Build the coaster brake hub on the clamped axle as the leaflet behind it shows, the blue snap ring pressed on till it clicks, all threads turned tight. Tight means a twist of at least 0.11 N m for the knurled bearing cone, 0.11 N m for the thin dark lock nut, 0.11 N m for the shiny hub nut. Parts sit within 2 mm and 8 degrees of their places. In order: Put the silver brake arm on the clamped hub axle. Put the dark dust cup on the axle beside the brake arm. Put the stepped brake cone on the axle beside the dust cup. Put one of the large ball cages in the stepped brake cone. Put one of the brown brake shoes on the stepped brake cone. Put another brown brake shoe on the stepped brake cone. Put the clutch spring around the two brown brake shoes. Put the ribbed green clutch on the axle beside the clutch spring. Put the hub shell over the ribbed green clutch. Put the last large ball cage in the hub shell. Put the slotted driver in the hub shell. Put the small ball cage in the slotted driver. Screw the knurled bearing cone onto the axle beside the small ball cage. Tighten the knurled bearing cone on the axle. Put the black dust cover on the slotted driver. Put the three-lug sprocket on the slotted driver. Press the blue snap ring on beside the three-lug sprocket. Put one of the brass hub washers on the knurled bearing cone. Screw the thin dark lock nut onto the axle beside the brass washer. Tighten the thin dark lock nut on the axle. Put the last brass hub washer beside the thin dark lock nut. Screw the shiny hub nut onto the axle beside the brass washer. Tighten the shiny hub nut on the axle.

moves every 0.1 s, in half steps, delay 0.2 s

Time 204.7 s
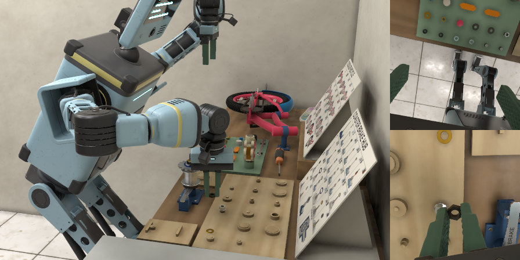C518 R513639532501600500400501498016e448580490 L515571663500600500476500403110e510550732

R482468536500440500500
R482470536502440501500
R482470536500440500500
R484468537500440500500
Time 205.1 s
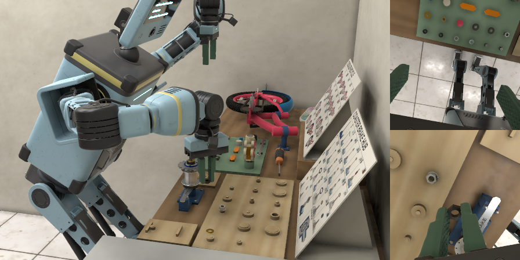C518 R509631541500600500414501450016e449576491 L515571663500600500476500403110e510549732

R481468538500440500500
R482468536500442500500e510482507
R482468536500442500500e513480511
R482470536499440502500e515480511
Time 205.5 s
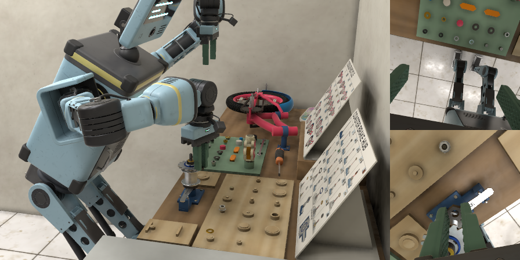C518 R505624549501600500444501417016e451574492 L515571663500600500476500403110e510549732

R482470536499440502500
R484468537500442500500
R483470534500444500500
R484474531500450500500
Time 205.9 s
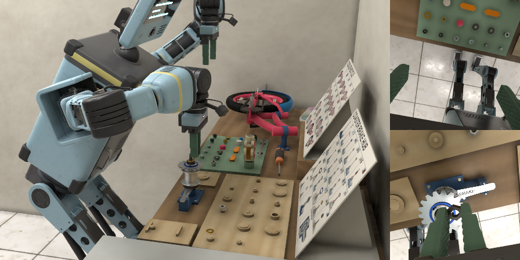C518 R501617556500600500485500401016e455570495 L515571663500600500476500403110e510549732

R491482522502464501500
R494488513502478501500
R498494506500490500500
hold
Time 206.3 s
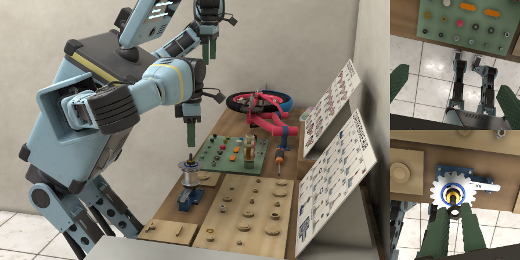C518 R499613561500600501513501401016e457569496 L515571663500600500476500403110e510549732

hold
R500500500500500500500
R500504500
R497520501
R497536501e497510495
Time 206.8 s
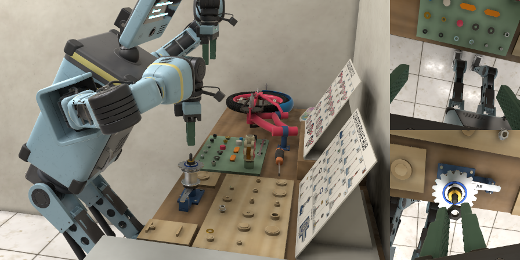C518 R499613562500600500515500401016e457569496 L515571663500600500476500403110e510549732

R500536500
R500526500
R500524500500498500500
R500524500
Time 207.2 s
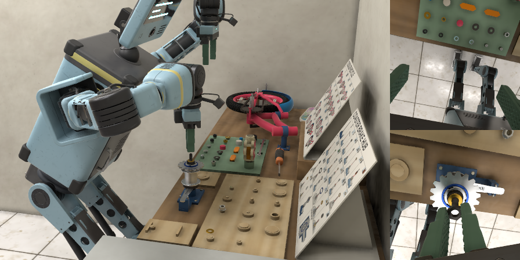C518 R498619562500600500515500401016e457570496 L515571663500600500476500403110e510549732

R500522500
R500516500
R500510500
hold
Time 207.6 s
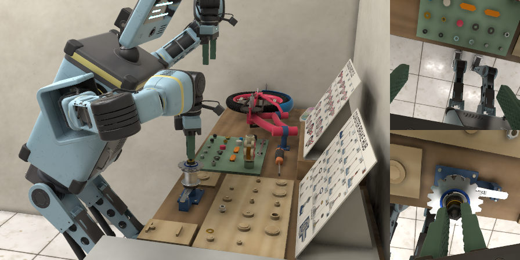C518 R498624562500600500516500401016e458573496 L515571663500600500476500403110e510549732

hold
R500502500500546500500
R500502500500592500500e497488501
R500502500500612500500
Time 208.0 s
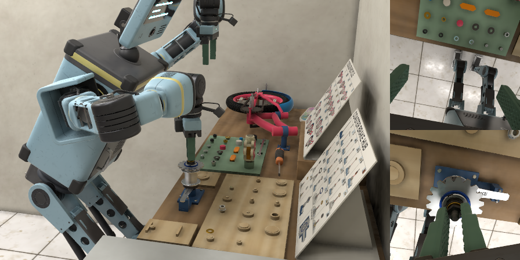C518 R499625562500600500516500401016e458573496 L515571663500600500476500403110e510549732

R500502500502614501500
R500502500502614501500e496488501
R502502501500612500500
R502502501500612500500
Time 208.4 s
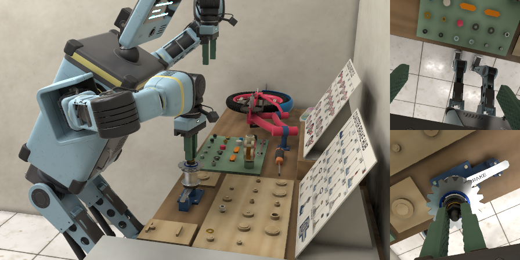C518 R499625562500600500445500417016e457572496 L515571663500600500476500403110e510549732

R502502501502612501500e499488504
R502502501502612501500
R502502501500612500500
R502502501500612500500e499486504
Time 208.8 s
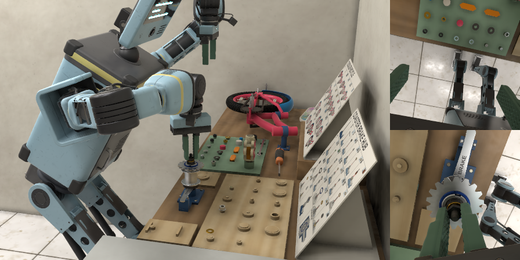C518 R499625562500600500400500495016e457568496 L515570663501600500476500403110e510549732

R502502501500612500500
R502502501500612500500
R502502501500612500500e497484503
R503502499500612500500
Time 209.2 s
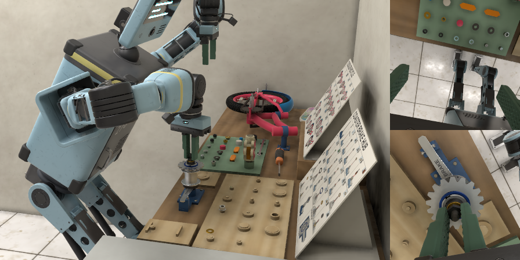C518 R499625562500600500429500570016e456566497 L515571663500600500476500403110e510549732

R503502499500612500500
R503500499500612500500e497486503
R503500499500614500500
R503500499500612500500e497486503
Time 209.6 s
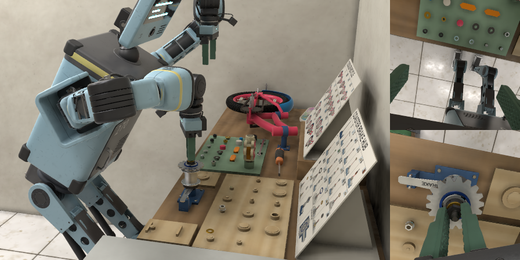C518 R499625562500600500493500600016e456564497 L515571663500600500476500403110e510549732

R503500499500612500500
R503500499500612500500e496482505
R503500499500612500500
R501500498500612500500e494482504
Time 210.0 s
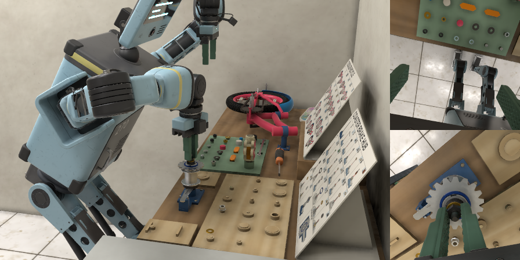C518 R499625562500600500569500572016e455561498 L515571663500600500476500403110e510549732

R501500498500606500500
R501500498500566500500
R501500498500524500500
hold
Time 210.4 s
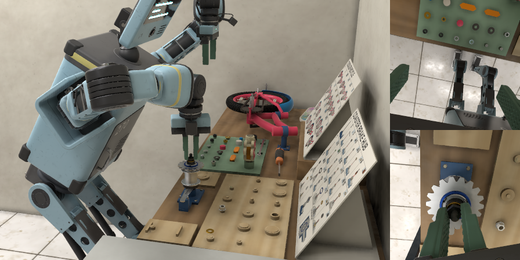C518 R499625562500600500600500500016e454557499 L515571663500600500476500403110e510549732

hold
R501500498500500500510
R501500498500500500509
hold
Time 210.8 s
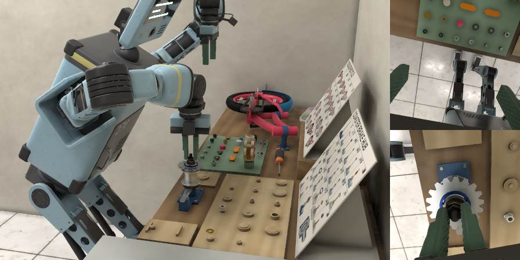C518 R499625562500600500599500489016e454557499 L515571663500600500476500403110e510549732

hold
R502500501500492500500
R501500503500454500500
R499500502500414500500e503508497
